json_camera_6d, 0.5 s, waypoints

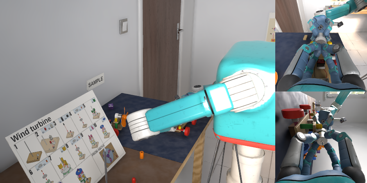R 249 72 1449, -45 32 -84, -63 -77 4, 19, tips 0 -15 122, 18 0 123, 0 18 122, -15 0 122. L 222 89 1399, 45 -22 87, 66 -57 -49, 1, tips 0 7 122, 7 0 123, 0 -7 123, -7 0 123. Base. Camera 689, -1 -93 -37
{"right": {"position": [0.249, 0.072, 1.449], "rotation": [0.635, -0.548, -0.545, -0.631, -0.774, 0.043], "gripper": 0.019, "thumb": [0.000, -0.015, 0.122], "index": [0.018, 0.000, 0.123], "middle": [0.000, 0.018, 0.122], "ring": [-0.015, 0.000, 0.122]}, "left": {"position": [0.222, 0.089, 1.399], "rotation": [-0.600, -0.792, 0.113, 0.661, -0.570, -0.487], "gripper": 0.001, "thumb": [0.000, 0.007, 0.122], "index": [0.007, 0.000, 0.123], "middle": [0.000, -0.007, 0.123], "ring": [-0.007, 0.000, 0.123]}, "base": [0.000, 0.000, 0.000]}

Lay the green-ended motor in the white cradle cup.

{"right": {"position": [0.246, 0.074, 1.443], "rotation": [0.634, -0.547, -0.546, -0.631, -0.774, 0.043], "gripper": 0.004, "thumb": [0.000, -0.008, 0.119], "index": [0.007, 0.001, 0.118], "middle": [-0.002, 0.007, 0.118], "ring": [-0.007, 0.001, 0.118]}, "left": {"position": [0.225, 0.088, 1.404], "rotation": [-0.600, -0.792, 0.113, 0.662, -0.571, -0.486], "gripper": 0.001, "thumb": [0.000, 0.006, 0.122], "index": [0.006, 0.000, 0.123], "middle": [0.000, -0.005, 0.123], "ring": [-0.005, 0.000, 0.123]}, "base": [0.000, 0.000, 0.000]}
